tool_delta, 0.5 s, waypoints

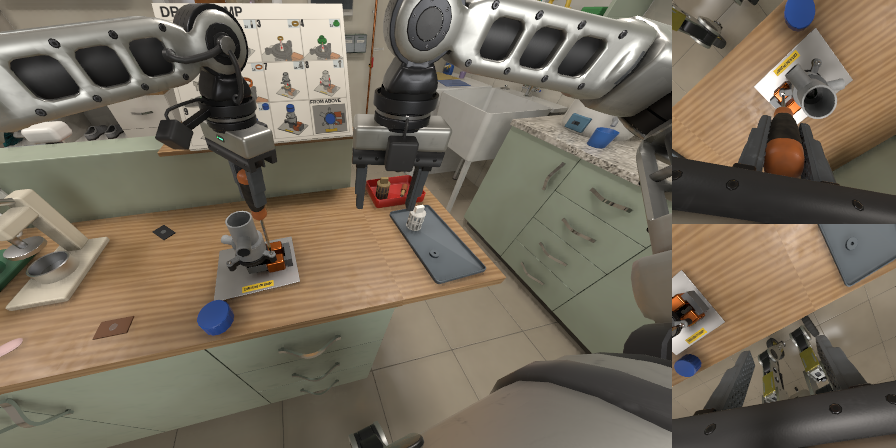R 77 218 279, 0 100 0, 100 0 -7, 68. L -146 235 317, -3 100 -2, -77 -1 63, 29. Base. Head -20 44. Camera 469, 0 69 72, 100 0 0

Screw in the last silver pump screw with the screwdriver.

R500500500 L499499500505501364471 B500500500 E501500
